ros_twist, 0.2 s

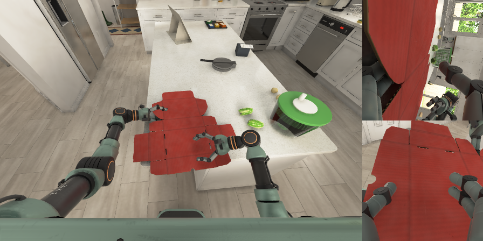R 419 -83 55, 8 87 -50, 95 9 31, 80, tips 0 -49 146, 12 48 147, -12 48 147. L 646 101 51, 30 -92 -26, 9 -25 96, 50, tips 0 34 146, 12 -33 146, -12 -33 147. Base. Head 0 52. Camera 128 0 648, 62 0 -79, 0 -100 0

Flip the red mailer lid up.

right_twist: {linear: {x: 0.053, y: 0.005, z: -0.083}, angular: {x: -0.16, y: 0.86, z: -0.12}}
right_gripper: {position: 0.080}
right_thumb: {thumb_x: 0.000, thumb_y: 0.000, thumb_z: 0.000}
right_index: {index_x: 0.000, index_y: 0.000, index_z: 0.000}
right_middle: {middle_x: 0.000, middle_y: 0.000, middle_z: 0.000}
left_twist: {linear: {x: 0.002, y: 0.000, z: -0.001}, angular: {x: 0.00, y: 0.00, z: 0.00}}
left_gripper: {position: 0.051}
left_thumb: {thumb_x: 0.000, thumb_y: 0.000, thumb_z: 0.000}
left_index: {index_x: 0.000, index_y: 0.000, index_z: 0.000}
left_middle: {middle_x: 0.000, middle_y: 0.000, middle_z: 0.000}
cmd_vel: {linear: {x: 0.000, y: 0.000}, angular: {z: 0.00}}
head: {pan: 0.00, tilt: 0.00}
